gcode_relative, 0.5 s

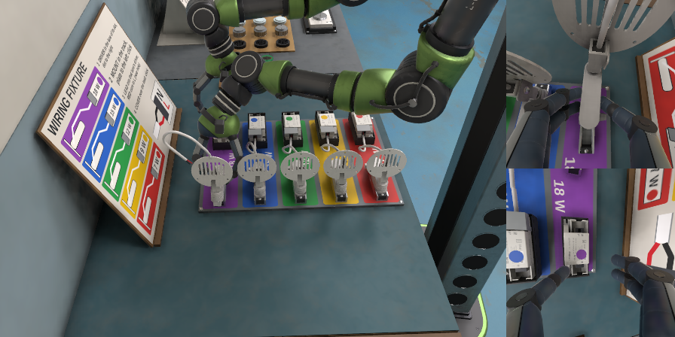R 584 -28 82, 22 22 -95, 93 24 28, 59, tips 0 -39 145, 12 37 147, -12 38 147. L 532 208 70, -3 57 -82, 99 12 5, 19, tips 0 18 145, 12 -18 146, -12 -19 146. Base. Camera 339 898 764, 12 -72 -69, -99 -14 -3

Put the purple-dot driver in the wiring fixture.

T1 G91 G1 X25.2 Y-59.6 Z-9.6 A-22.6 B-23.8 C24.9 S59.8
T2 G91 G1 X0.0 Y0.0 Z0.0 A0.0 B0.0 C0.0 S4.5
